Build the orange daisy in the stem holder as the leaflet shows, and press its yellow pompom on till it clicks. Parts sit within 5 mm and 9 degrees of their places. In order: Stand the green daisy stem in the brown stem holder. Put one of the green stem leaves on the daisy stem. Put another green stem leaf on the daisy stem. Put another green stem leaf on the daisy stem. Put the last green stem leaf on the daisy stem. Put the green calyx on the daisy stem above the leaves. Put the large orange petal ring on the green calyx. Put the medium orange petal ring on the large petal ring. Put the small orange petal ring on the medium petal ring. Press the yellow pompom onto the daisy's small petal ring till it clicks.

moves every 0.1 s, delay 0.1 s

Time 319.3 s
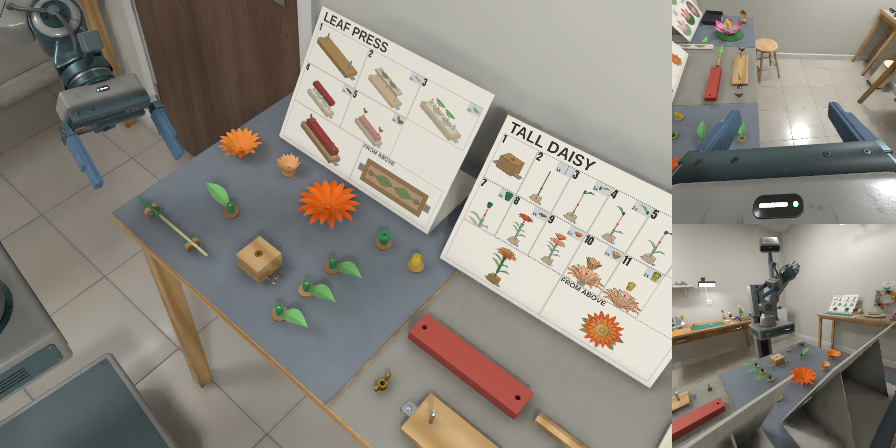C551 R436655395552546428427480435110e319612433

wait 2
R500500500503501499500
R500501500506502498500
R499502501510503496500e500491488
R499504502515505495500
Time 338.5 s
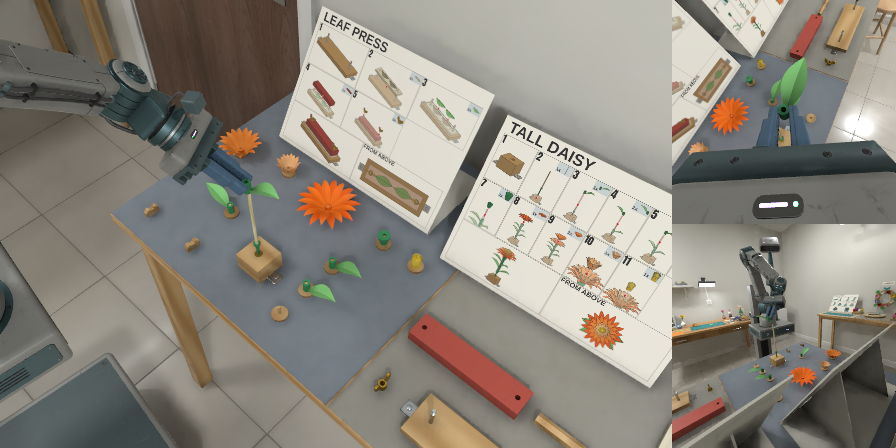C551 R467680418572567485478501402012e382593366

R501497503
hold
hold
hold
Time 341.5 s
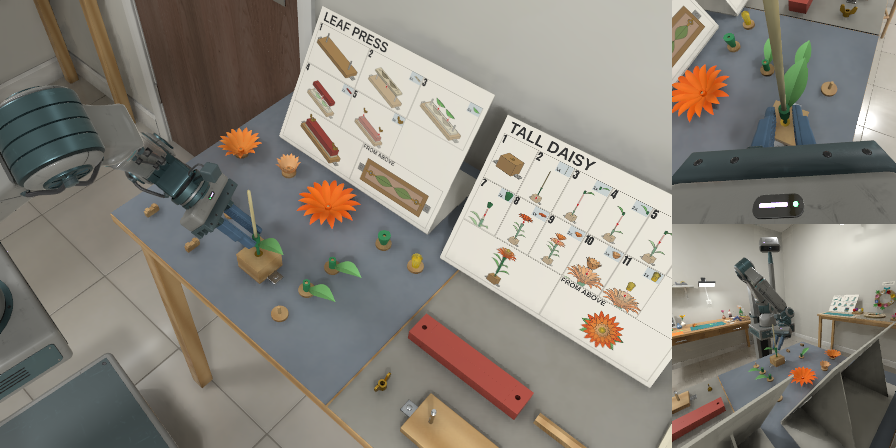C551 R467725421572567480472502404020e422620373

R474477513
R469486526499499500500
R472503539499498501500e507509530
R476516546500498501500e516522537
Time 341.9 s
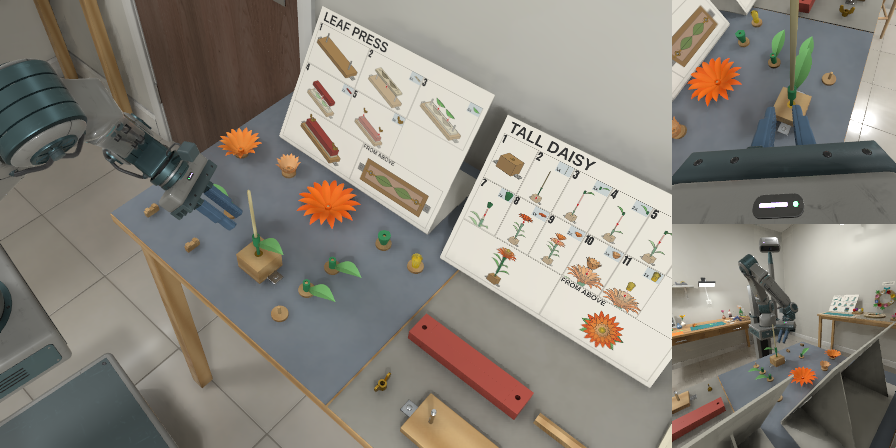C551 R455720431572567481474501403020e419617382

R477520547500497501500e516526543
R476522547500497501500e513528546
R478521545500497501500e509527543
R486514530
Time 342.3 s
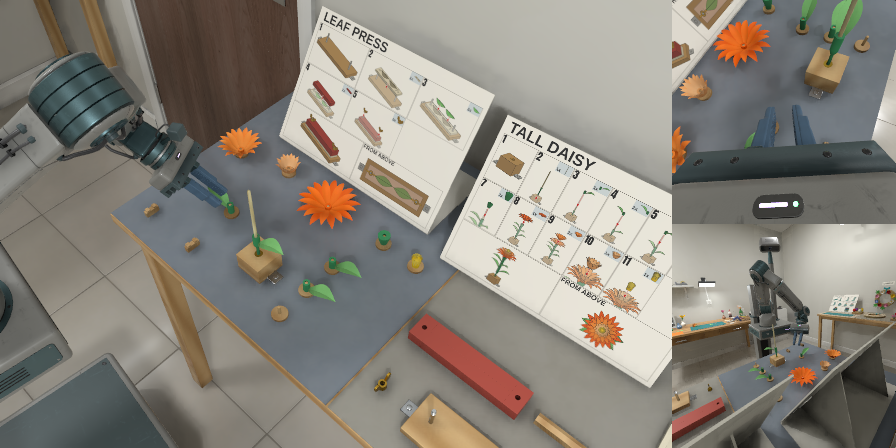C551 R445729451571568484478501403020e425629400

R494506513
R498501503
hold
R500500500
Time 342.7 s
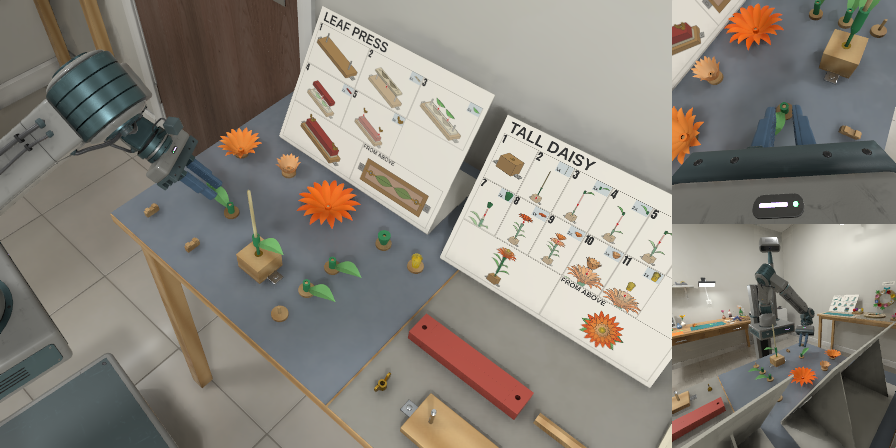C551 R443731455571568485478501402020e425631404

hold
hold
hold
R507508499
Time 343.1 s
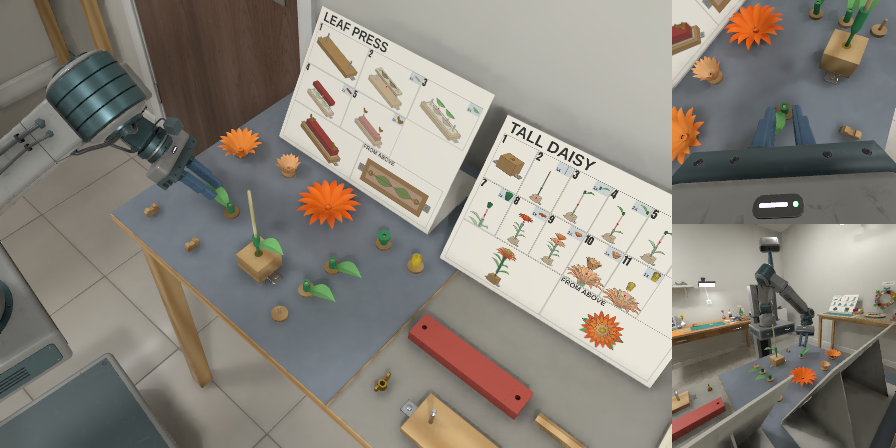C551 R444731455571568485478501402020e425631404

R514516497
R516517497
R513513497
R509511498
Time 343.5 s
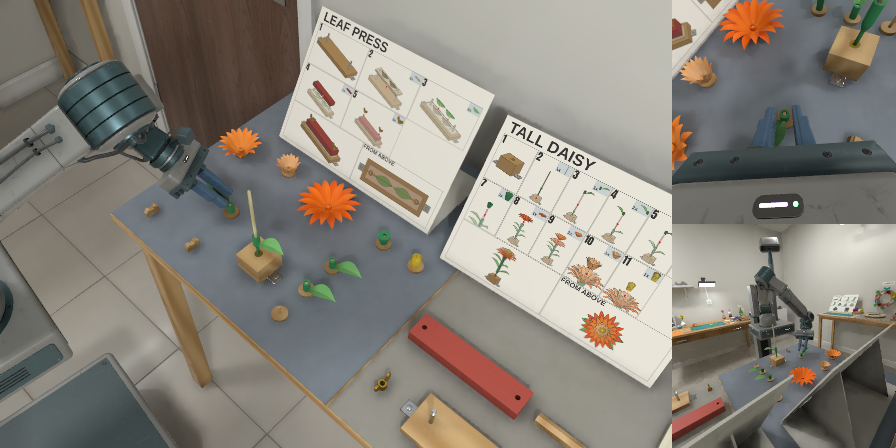C551 R449737454571568485478501402020e428635404

R508510498
R505505499
hold
hold
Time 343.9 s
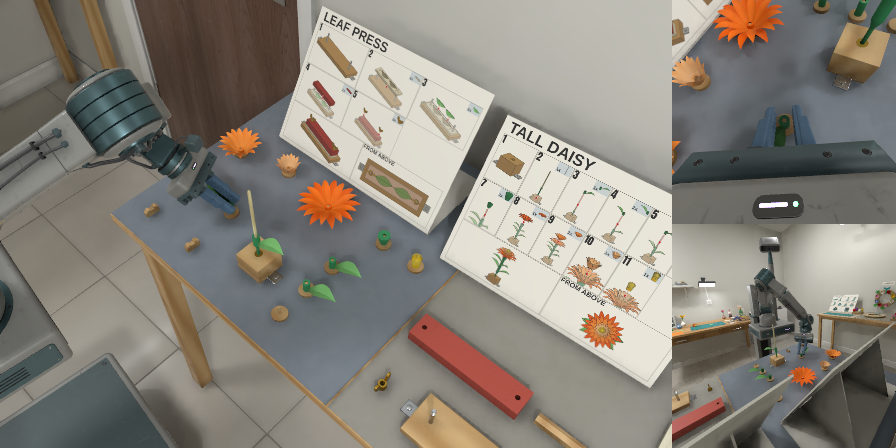C551 R452739453571568485478501402020e429637403

R500500500500499500488
hold
R500500500
hold
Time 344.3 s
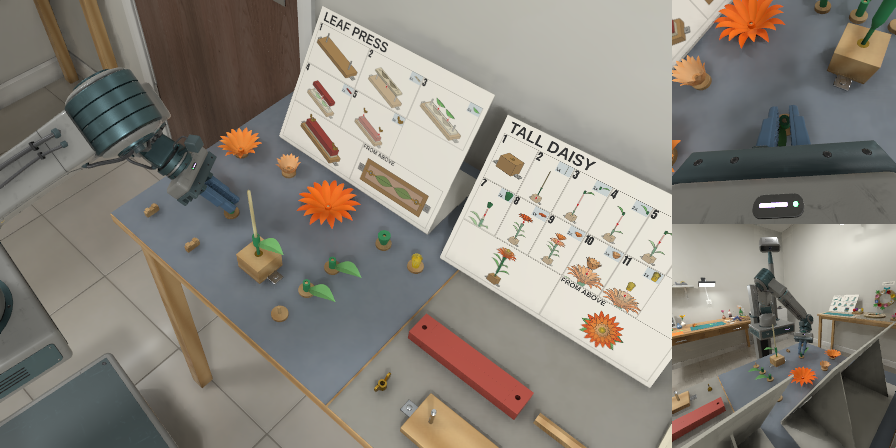C551 R452740453572568485479501402013e429637403

hold
R500500500500500500495
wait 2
R500482500e495489493
R501464498e489475485
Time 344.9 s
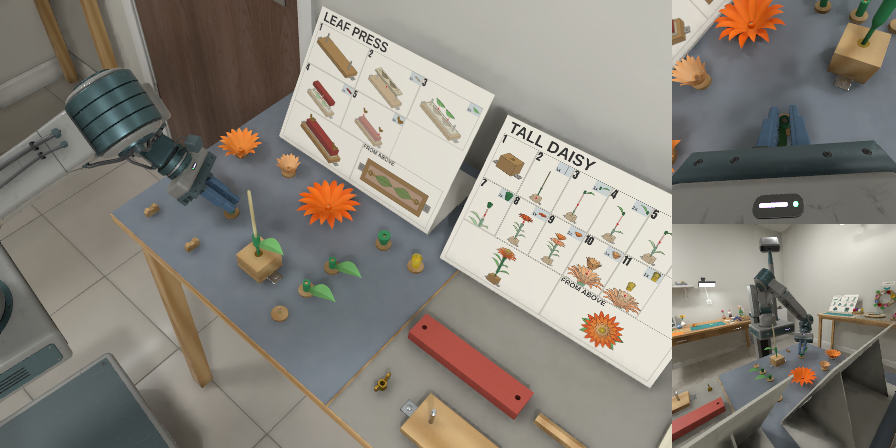C551 R452737453572568485479501402012e429636402

R503455491e484466477
R505456484e482464472
R508456478e478463466
R510455472e473462463
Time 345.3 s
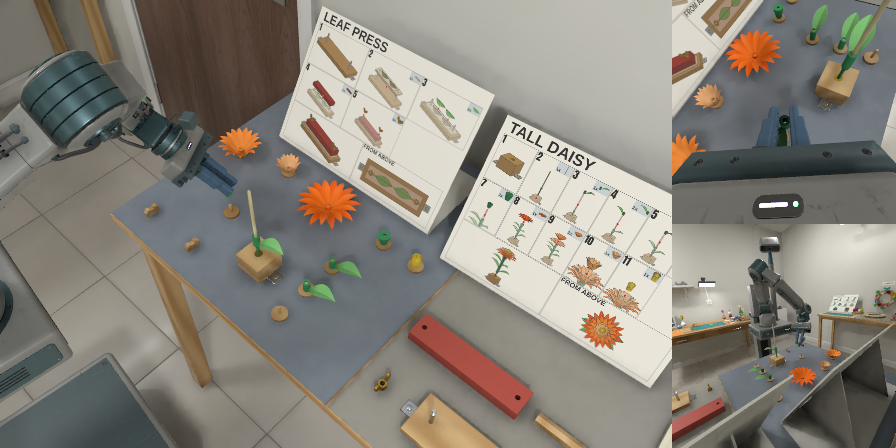C551 R454718447572568485479501402012e421620390

R511455469e468463461
R511455468e463464462
R512455467e457466464
R512455467e452468468
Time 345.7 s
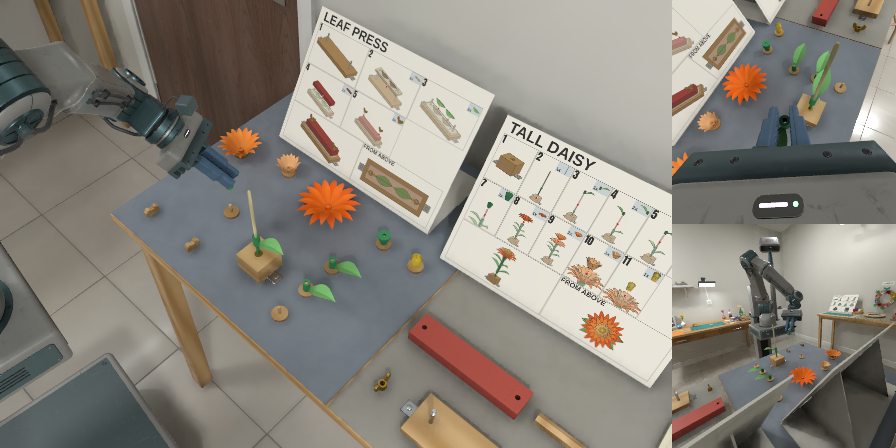C551 R458698433572568485479501402012e405604374

R511455467e448471473
R511457469e448476479
R507471479
R504487490
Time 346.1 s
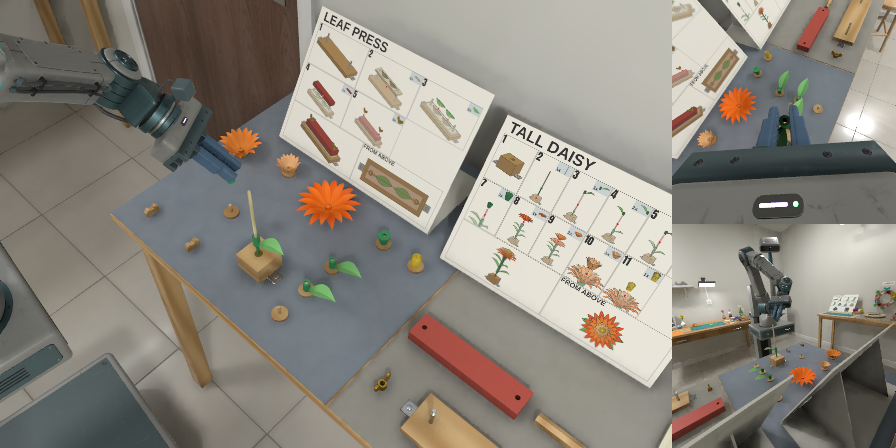C551 R462682421572568485479501402012e384594365

hold
hold
hold
R511503497500504500500
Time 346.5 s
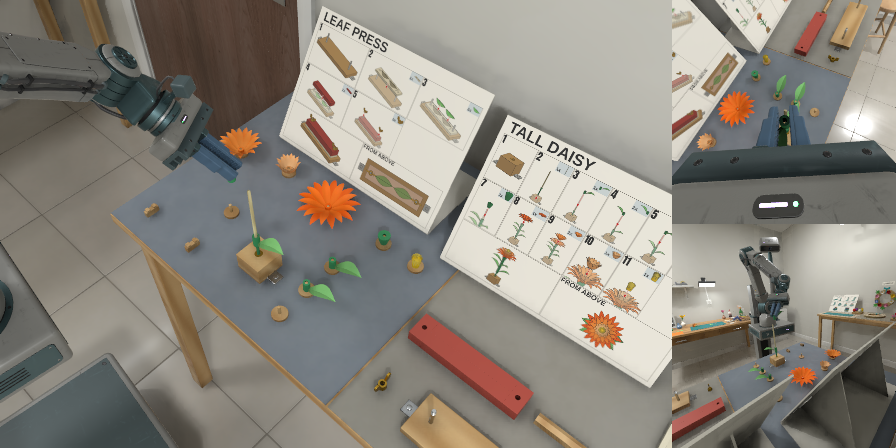C551 R463681420572568485479501402012e383594365

R521507494501508501500
R519510496501506501500
R509511498500503500500
R501511500
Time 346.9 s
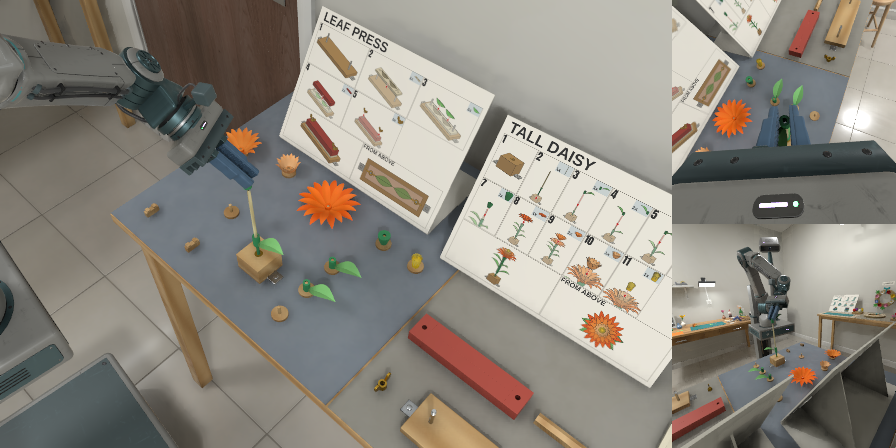C551 R469685419570569480471501404012e392598365

R500514500
R500524500e520511500
R499535501e529517502
R500541502e533521504
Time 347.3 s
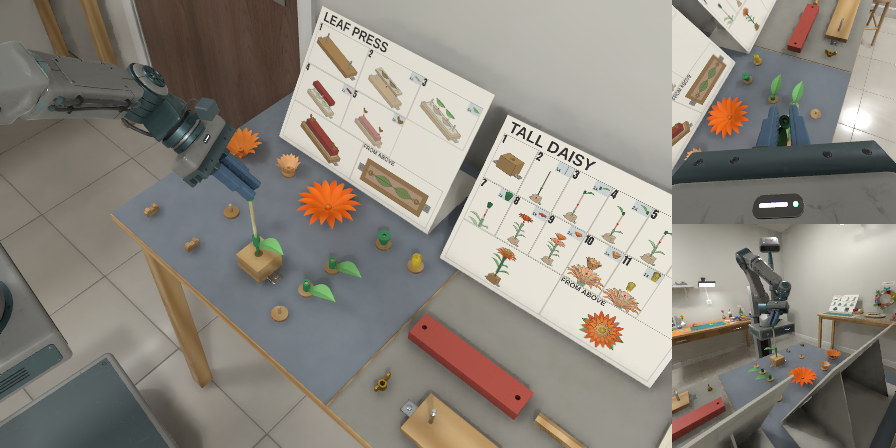C551 R469695419570569480471501404012e401602365

R500541502e532522506
R499540502e531524507
R499539502e530525507
R500530501
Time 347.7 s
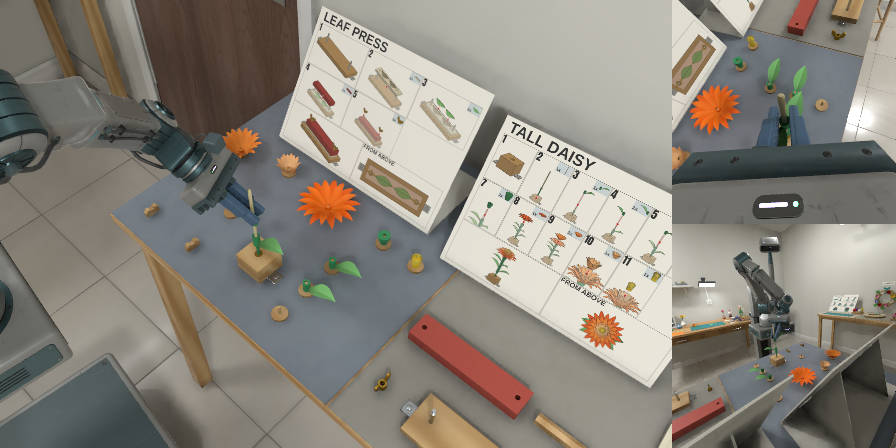C551 R469714420570569480471501404012e414613368

R500518500
R499508500
hold
hold
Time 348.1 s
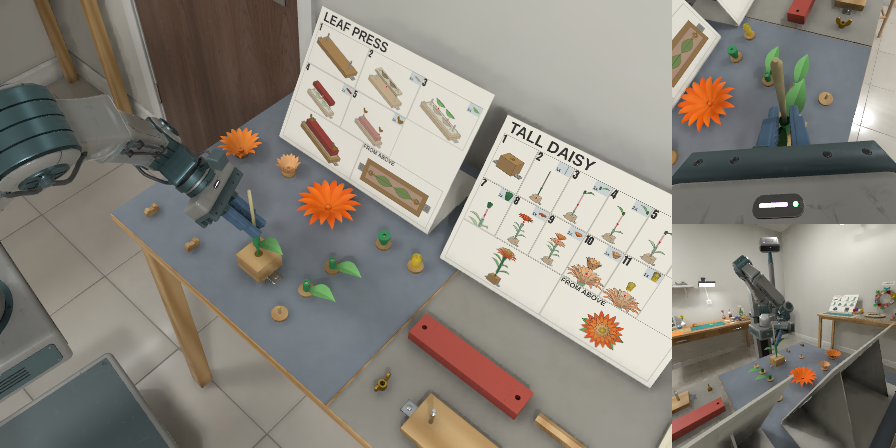C551 R469717420570569480471501404012e418616369

hold
R500500500500500500514
R500500500500500500508
hold
hold
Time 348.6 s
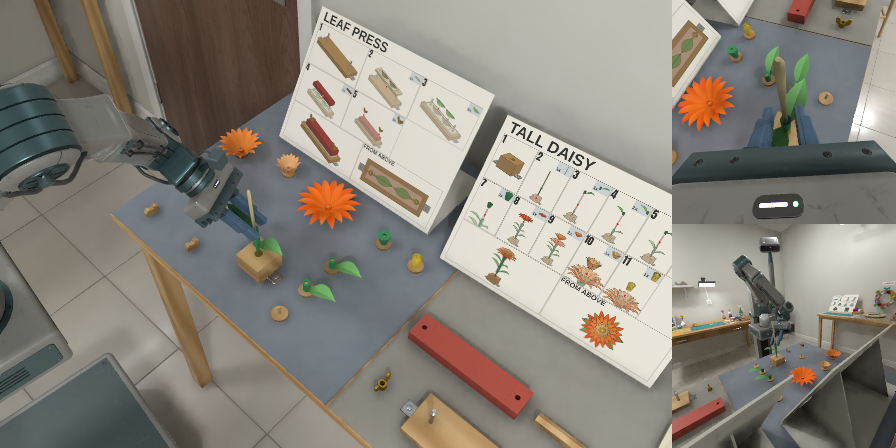C551 R469717420570569480471501404020e418616369

hold
hold
R490488502500498500500
R481477503500496500500
R482481500500490500500
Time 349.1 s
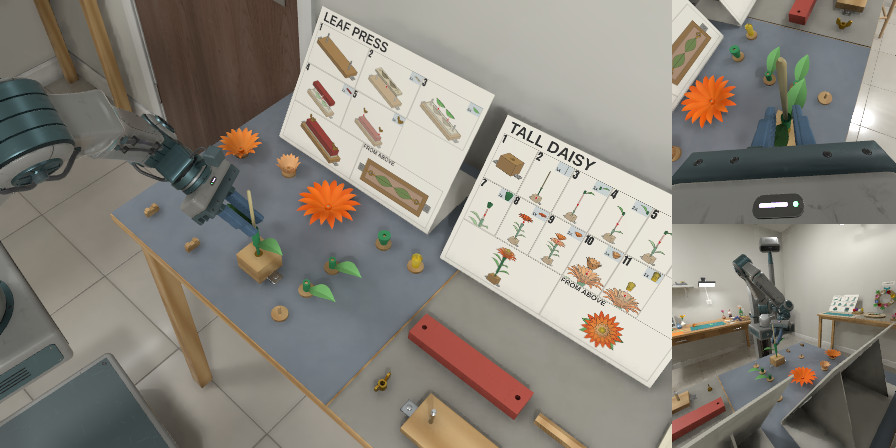C551 R464711421571568483476501403020e413611369

R491492495500484500500e480486479
R498500491500481500500
R499502490501481500500
R499503492501481500500
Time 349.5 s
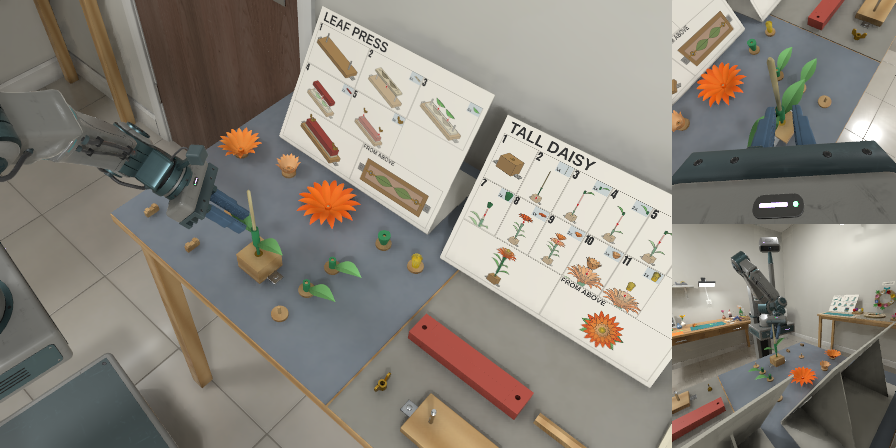C551 R463711417573568503503501400020e405607359

R500503491500481500500
R500504491500481500500
R500504491500481499500
R500505491501481499500
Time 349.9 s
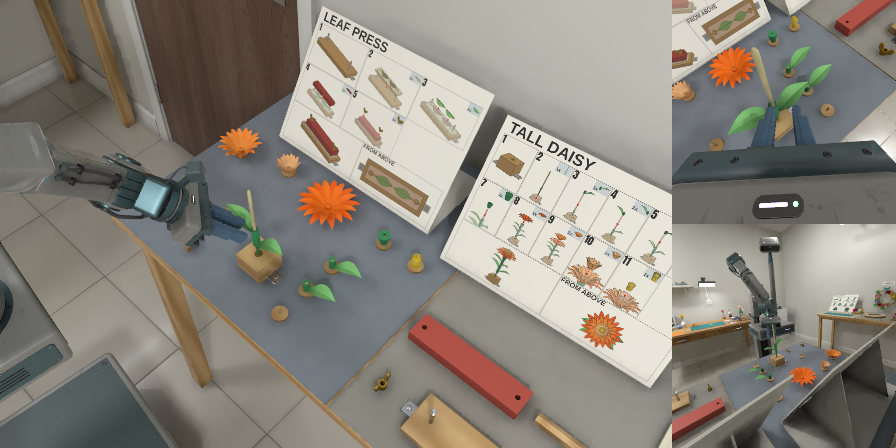C551 R463712414570568520527500404020e400607347

R500505490501482500500
R500505490501482500500
R501505491500481500500
R502505491500481500500
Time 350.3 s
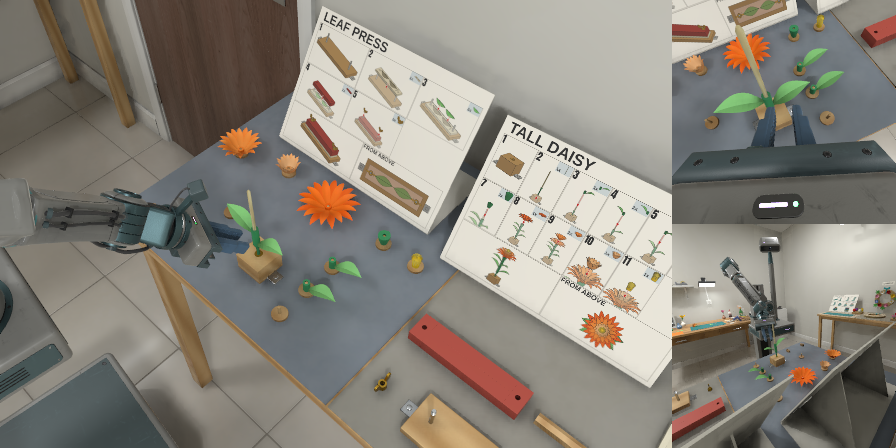C551 R463715409561568541556500417020e397612333

R502505492501481500500
R503505492501481499500
R504506492501481499500
R505507493500481500500
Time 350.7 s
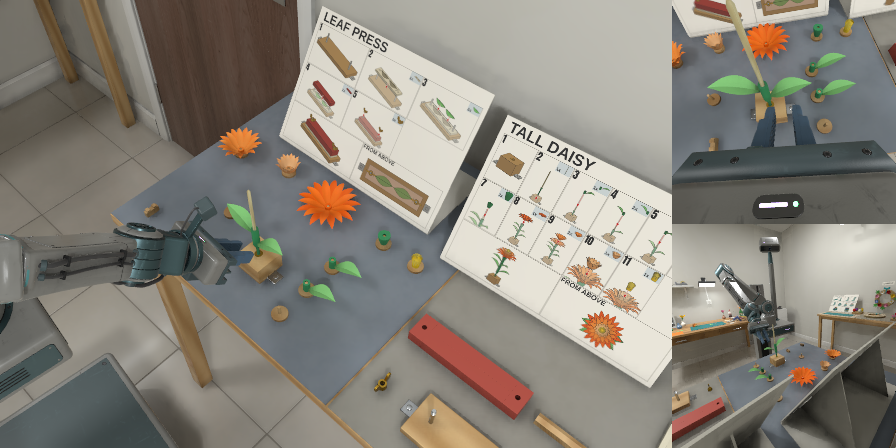C551 R464717406549567555575500433020e395620321

R507507493500481500500
R508507494501481500500
R509507494501482500500
R511507494500482500500
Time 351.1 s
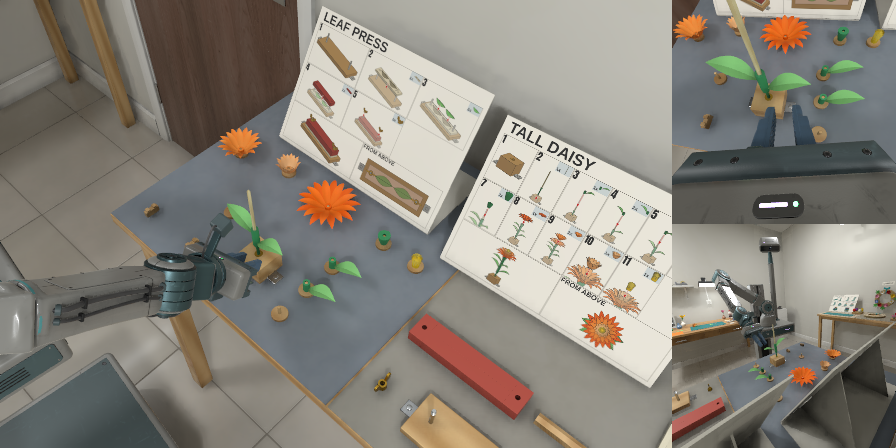C551 R468721402530567568591500460020e398628315

R513507496500481500500
R515508496500481500500
R516509496500481500500
R518509497500481500500
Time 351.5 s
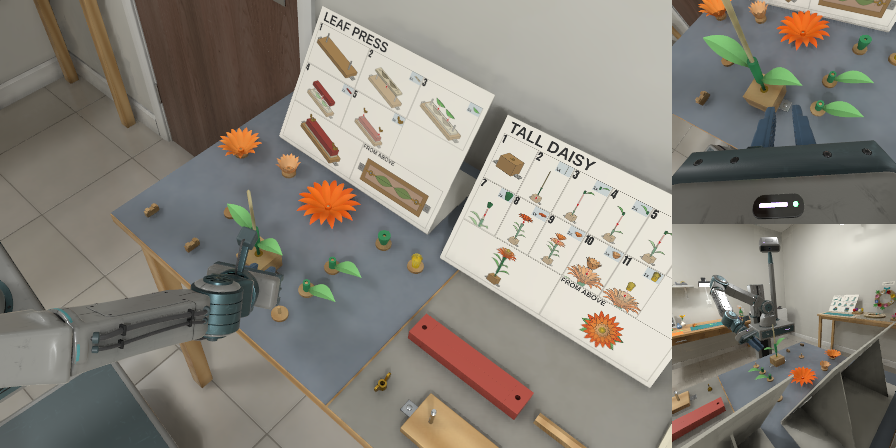C551 R474723401512567573599500484020e406637314

R520510498501482500500
R522510499501482500500
R524510500500481499500
R528510501500481499500e533534522
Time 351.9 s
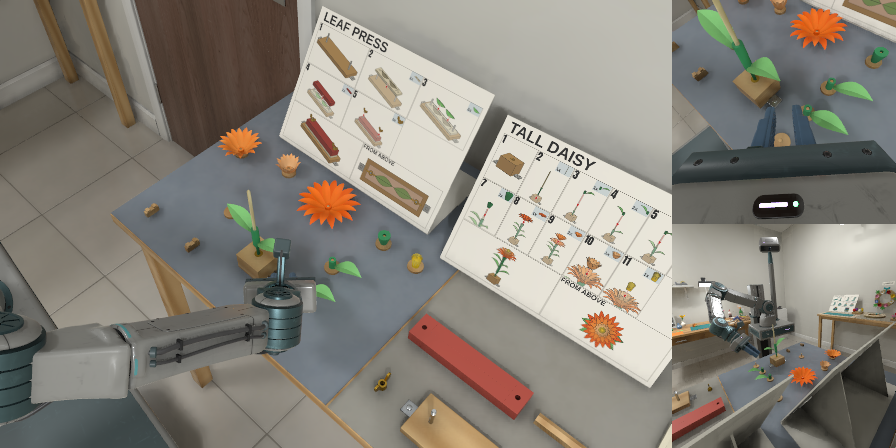C551 R485728400489567574599499516020e419649319

R528510502500483500500e532534526
R519507501500489500500e522524520
R509503501500495500500
R502500500500498500500
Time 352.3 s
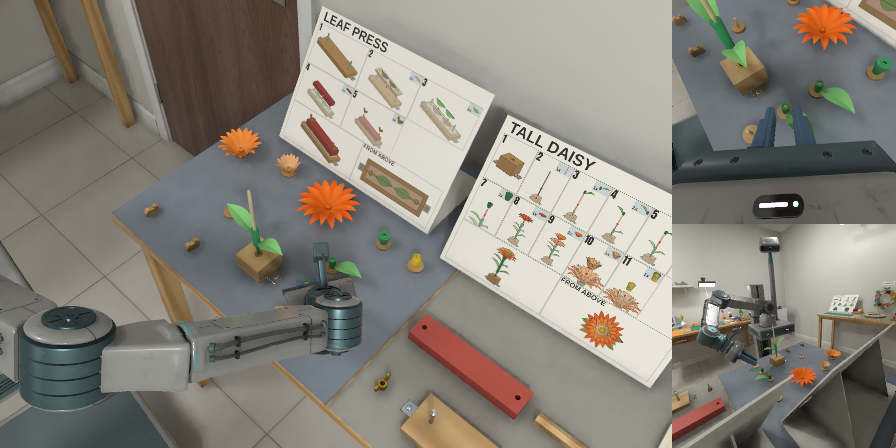C551 R491730400478566572596500529020e428660327

hold
hold
hold
R497508508
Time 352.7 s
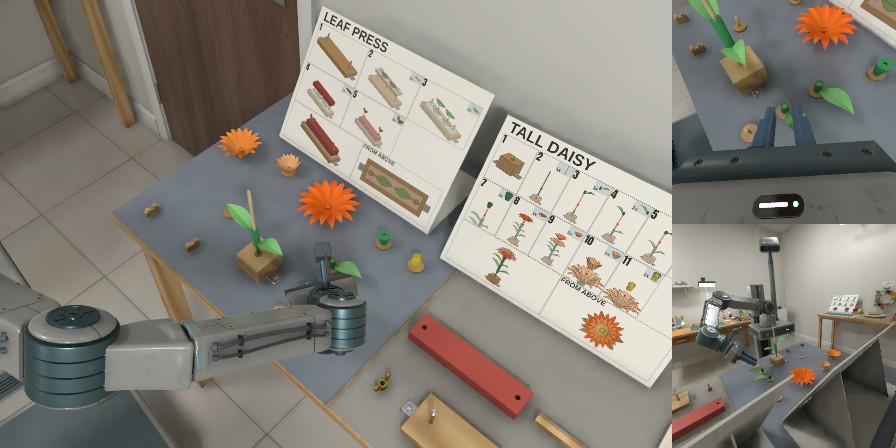C551 R492730400478566571595500530020e429660328

R495515515
R495517516
R496513512
R496511510
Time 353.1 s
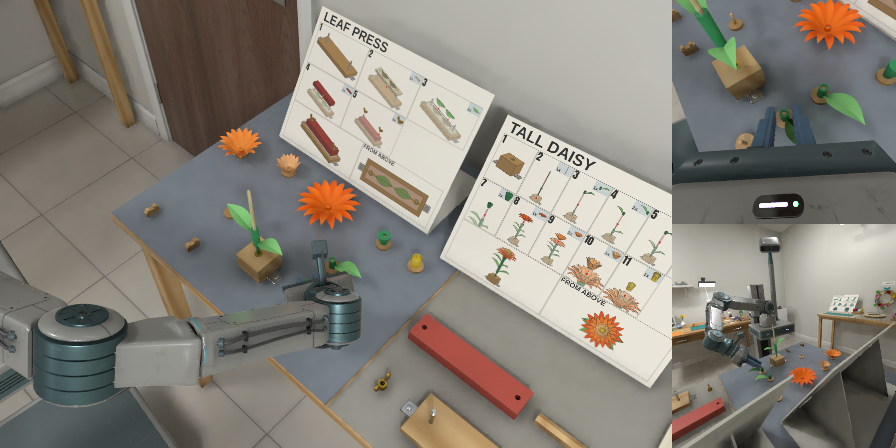C551 R490737406478566571595500530020e430663329

R497509508
R498506505
hold
hold
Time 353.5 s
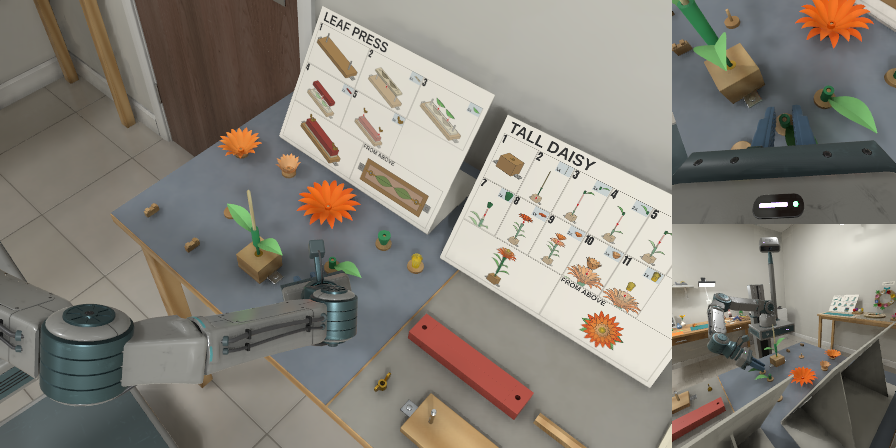C551 R489739408478566571595500530020e431664330

hold
R500499500500500499488
hold
R500499500500500500500
R500500500
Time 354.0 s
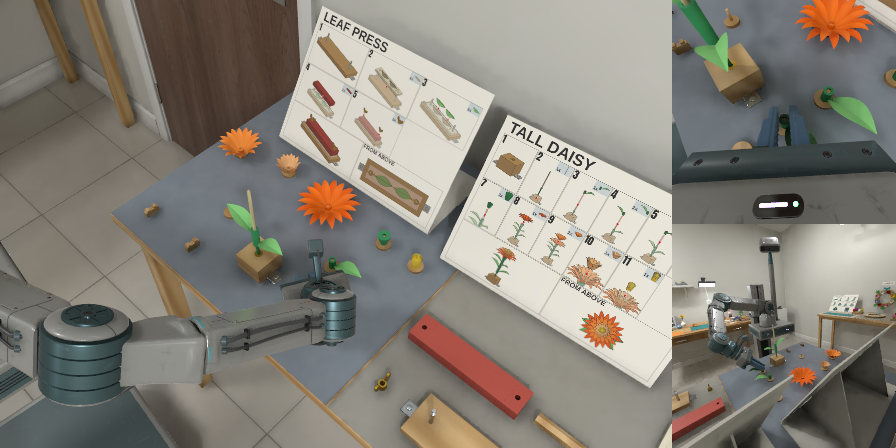C551 R489739408478567571595499530013e431663330

R500500500500500500495
hold
hold
R500483500
R501465500e494481498
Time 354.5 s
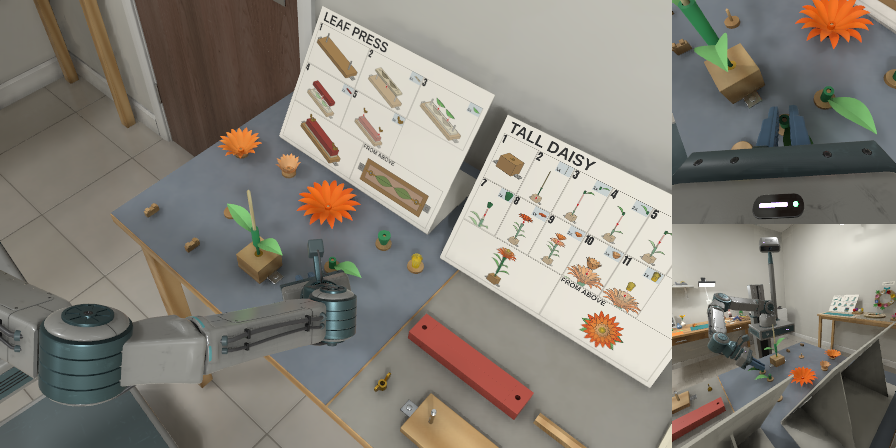C551 R489737408478566571595499530013e430662330

R503455501500502500500
R504453503500505501500
R497451506500510500500
R486450507500515500500e471455487
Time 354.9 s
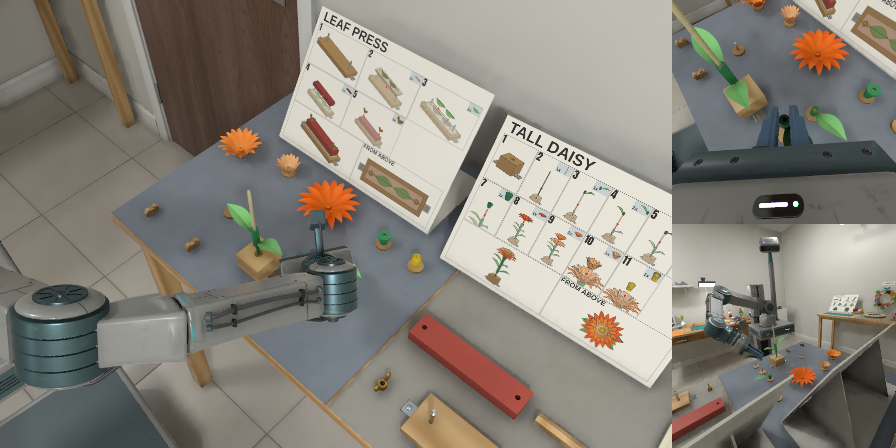C551 R489717410484567573598499522012e425648329

R477452507500517500500
R473454506501518500500
R470456506501519500500
R468457505500519500500
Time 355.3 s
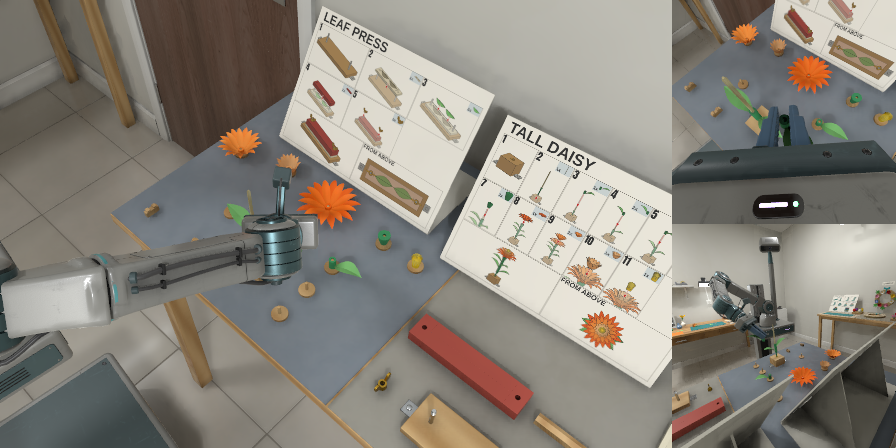C551 R476695413507566574600499491012e407626325

R467458505500518500500e445454503
R469461505501517500500e446460506
R479474503501512500500e463474507
R491489501500505501500
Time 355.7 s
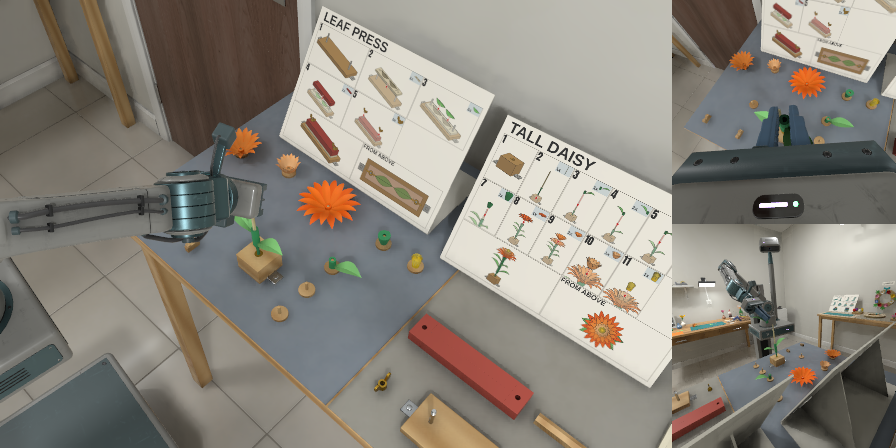C551 R465681415523566571596499470012e385608328

R499498500500501501500
R500499500
hold
hold
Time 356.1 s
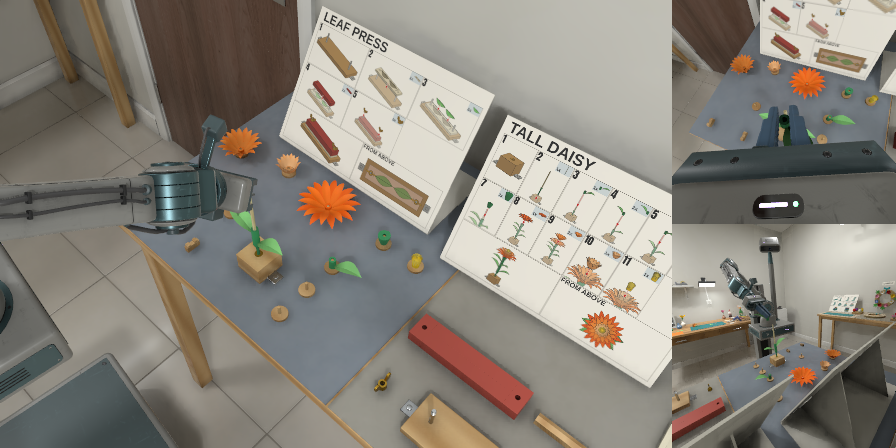C551 R465681415523567571595499470012e384608328

R503504510500495499500
R505507520499491499500
R506509518499492500500
R503509509499496500500
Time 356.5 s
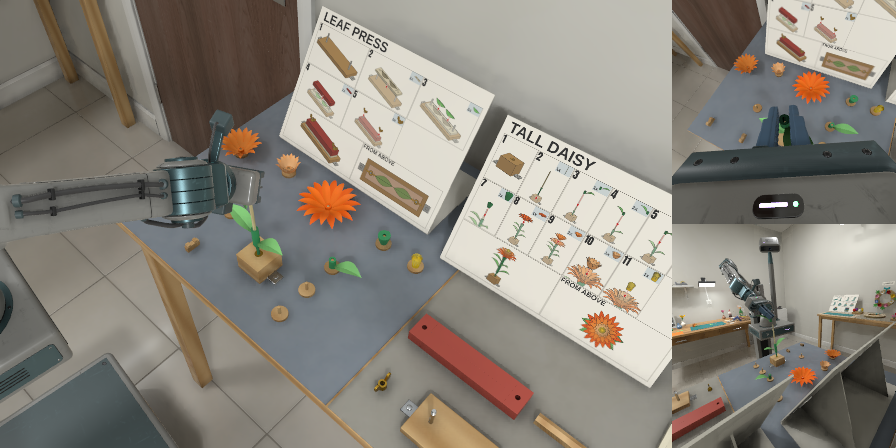C551 R467684421516567572598499480012e392610330

R500509502
R500511500
R500519501500499500500
R500527501
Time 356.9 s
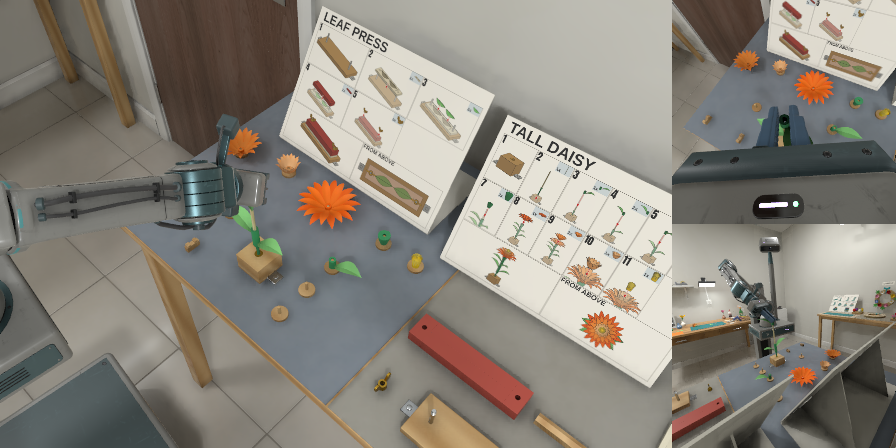C551 R467689421515567572598498481012e395613329

R500533501
R499536501
R499537502e519521493
R500535502
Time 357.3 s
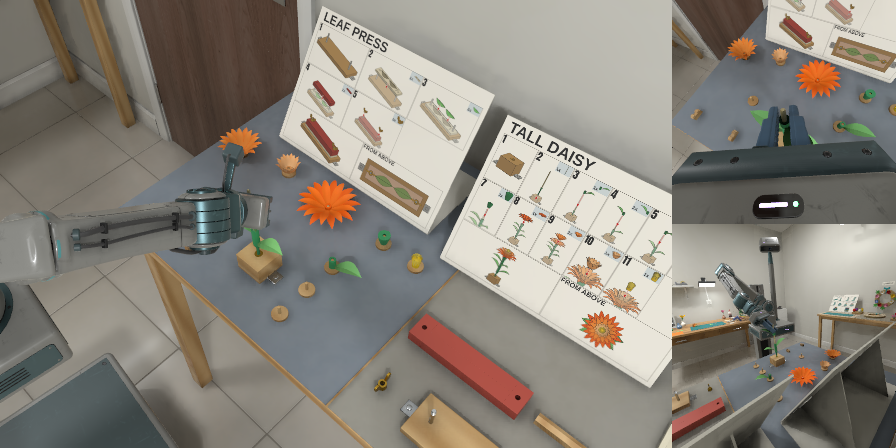C551 R467704422515567573598498481012e403621327

R500525501
R499515501
R499507500
hold
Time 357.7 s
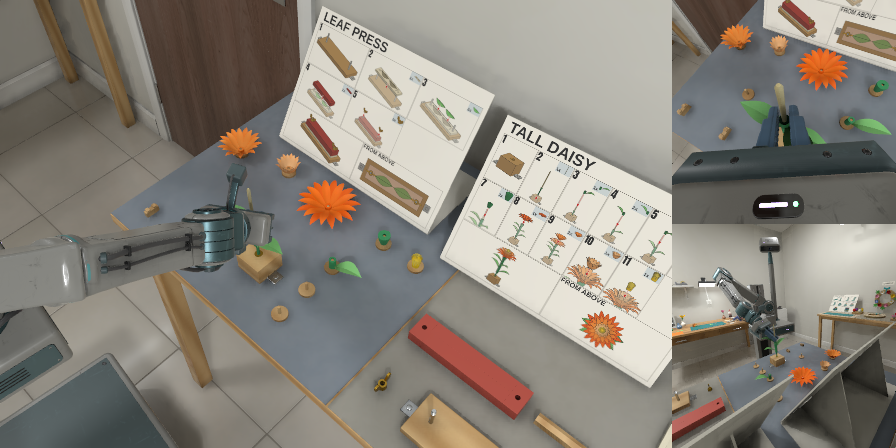C551 R467712422515567573598498481012e407625326

hold
R500500500500500500515
R501500500500500500508
hold
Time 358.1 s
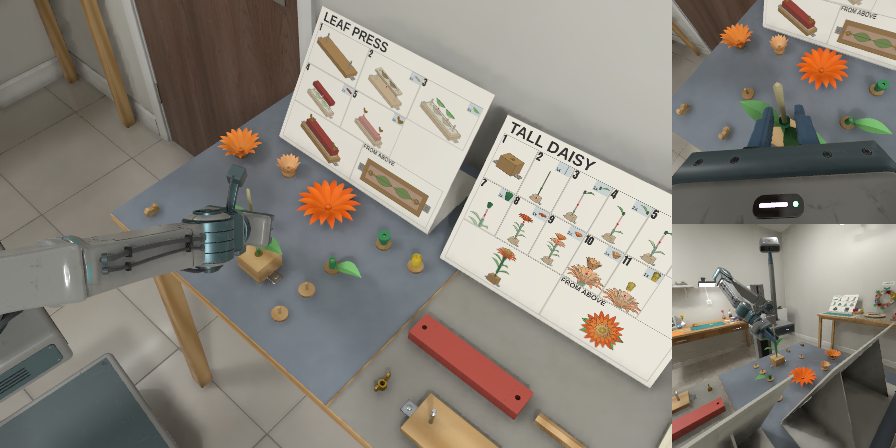C551 R467712422515567573598498481020e407625326

hold
hold
hold
R498488489
R499477480500499500500
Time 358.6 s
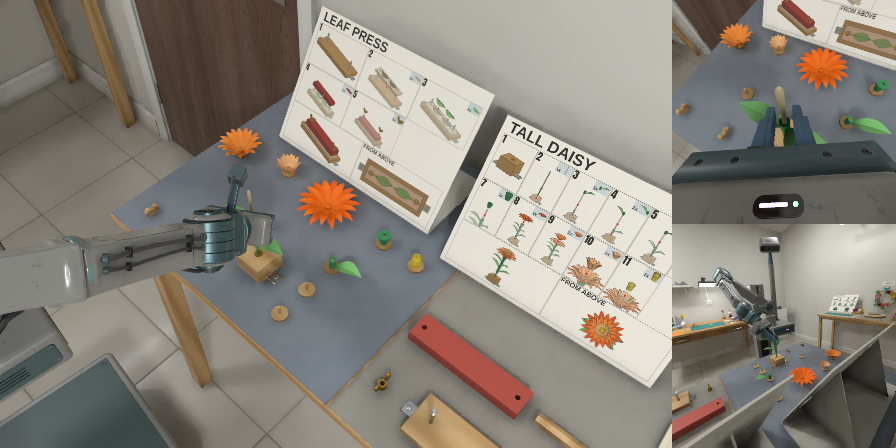C551 R467710421515567573598498481020e405624325

R513479483501494500500
R531489495501489500500
R541503502501486501500e535530507
R540513505501486501500e542539511
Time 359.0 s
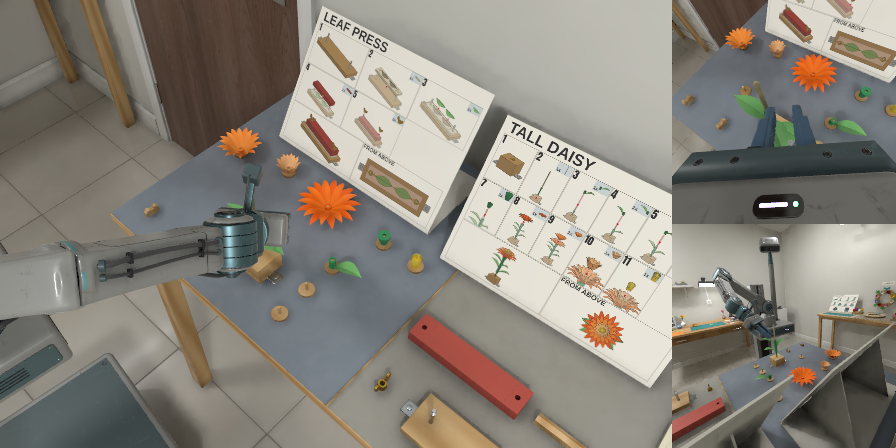C551 R477705417505566575600499495020e410629325

R537523502501486500500
R535529499501487500500
R532533496501488500500
R529535494500488500500
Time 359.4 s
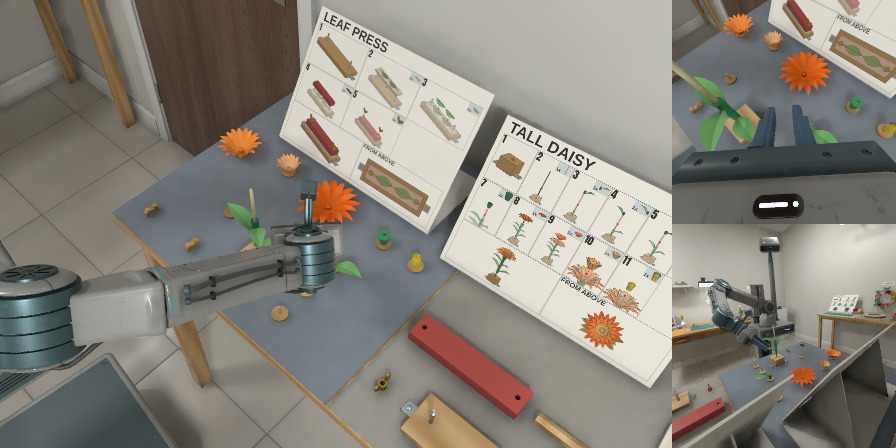C551 R493716416490565575599499515020e427648332

R527537493500488500500
R525535493500489500500
R516524495500493500500
R507511498
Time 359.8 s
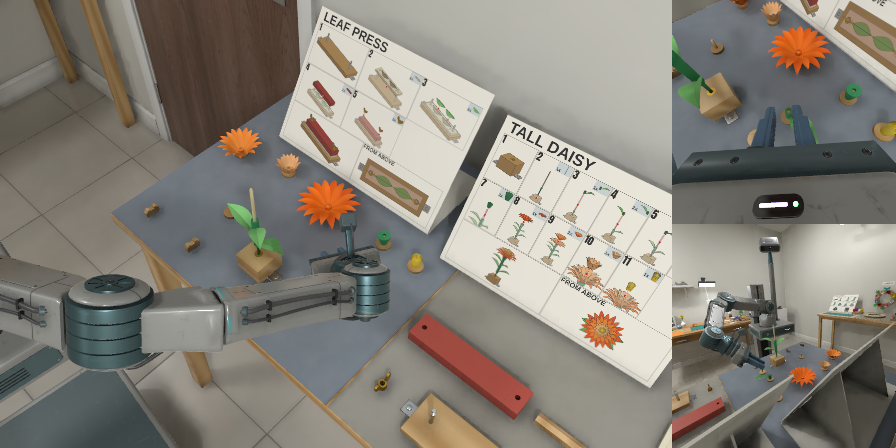C551 R503730413477565573595500530020e437665342

R502502499
hold
hold
hold
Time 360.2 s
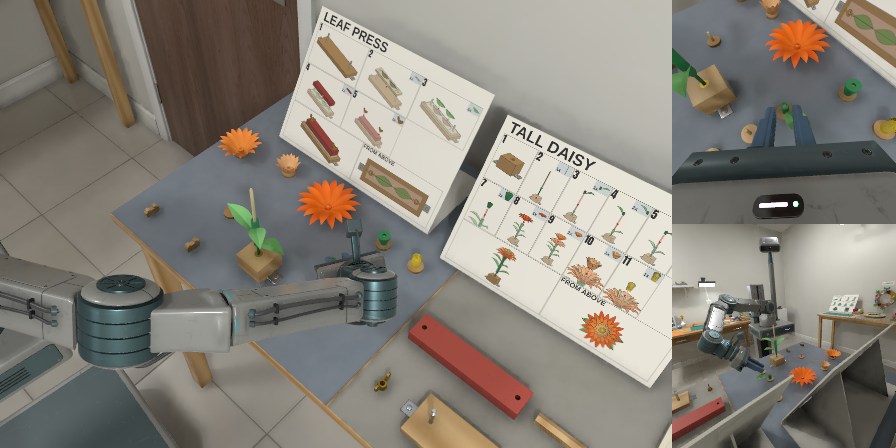C551 R503731413478565573596499530020e437666342

hold
hold
R498507508e502508500
R495515515e502509502
R495517515
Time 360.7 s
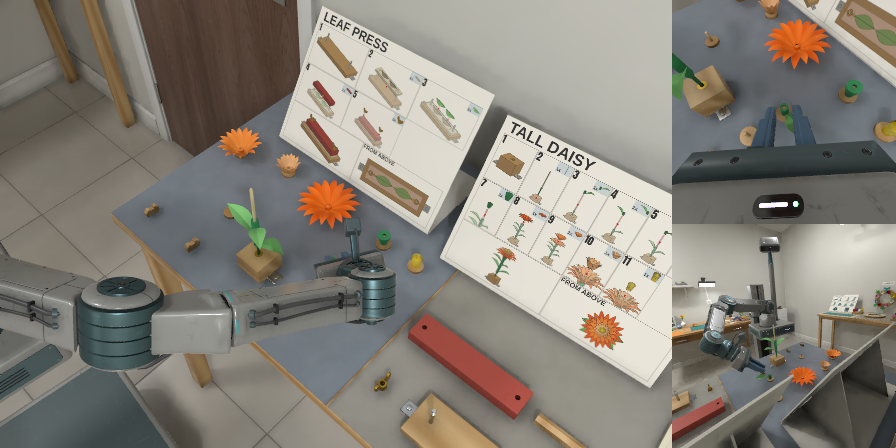C551 R502735417478565573596499530020e438668343

R496513512
R496510510
R497508509
R498505505
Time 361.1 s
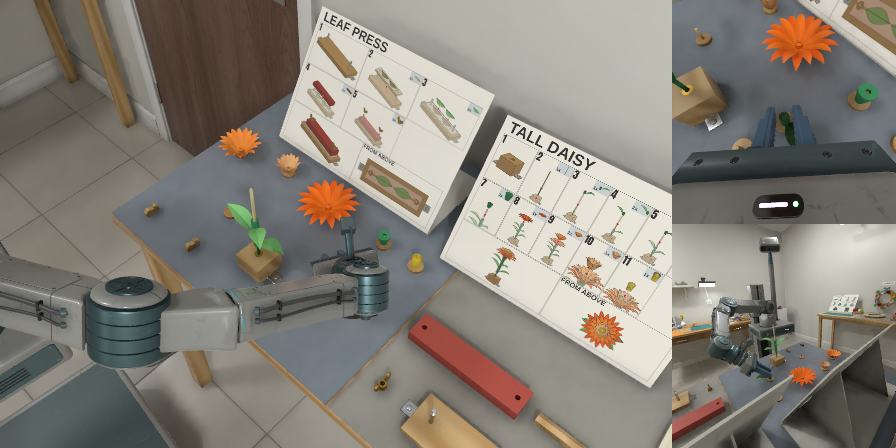C551 R501738421478565573595499530020e439670344

hold
hold
hold
R500499500500499500488
hold
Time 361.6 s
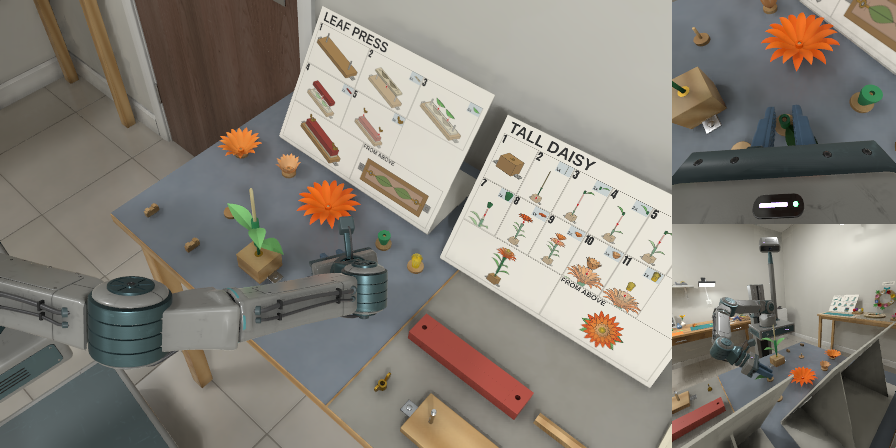C551 R501739421478565573595499530012e439670345

hold
hold
R500500500500500500495
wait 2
R500484500500501500500
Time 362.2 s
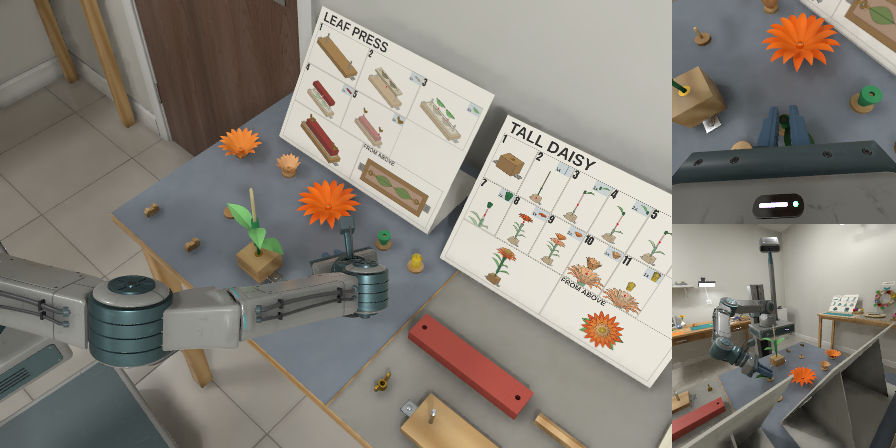C551 R501739421477565573595499530012e439671345

R499467500500502500500
R496458501500507500500
R492459503500512500500e481462478
R488462504500516500500
